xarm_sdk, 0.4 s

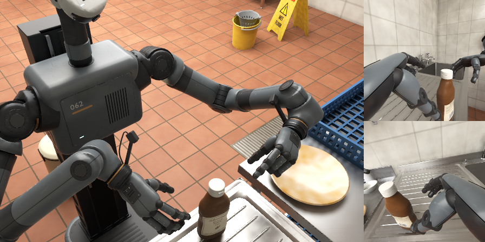R 468 0 161, 24 69 -68, 95 -30 3, 74, tips 17 1 124, 28 92 125, 6 92 125, -17 92 121. L 532 206 201, -19 -75 -63, -67 57 -47, 71, tips 17 13 122, 29 -105 124, 6 -44 75, -13 -40 67. Camera 836 -281 840, -58 47 -67, 63 78 1
right.set_servo_cartesian([467.9, 0.0, 160.6, 177.3, -47.3, 74.3])
right.set_gripper_position(655)
right.move_thumb(16.9, 1.4, 124.0)
right.move_index(27.7, 91.7, 124.8)
right.move_middle(5.6, 92.0, 124.6)
right.move_ring(-16.6, 92.1, 121.1)
left.set_servo_cartesian([532.3, 206.2, 200.6, -143.2, -38.0, -154.8])
left.set_gripper_position(628)
left.move_thumb(16.8, 12.9, 121.8)
left.move_index(29.0, -104.9, 123.5)
left.move_middle(5.6, -43.9, 75.3)
left.move_ring(-13.1, -40.4, 66.7)

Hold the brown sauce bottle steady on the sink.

right.set_servo_cartesian([472.3, 19.8, 141.8, 180.0, -46.0, 73.4])
right.set_gripper_position(657)
right.move_thumb(17.1, 1.3, 124.1)
right.move_index(27.5, 91.5, 124.9)
right.move_middle(5.6, 92.4, 124.6)
right.move_ring(-17.0, 91.9, 121.1)
left.set_servo_cartesian([531.2, 191.5, 179.7, -143.8, -34.9, -160.5])
left.move_thumb(16.8, 12.6, 122.0)
left.move_index(29.1, -104.9, 123.5)
left.move_middle(5.6, -43.9, 75.2)
left.move_ring(-12.9, -39.6, 66.9)
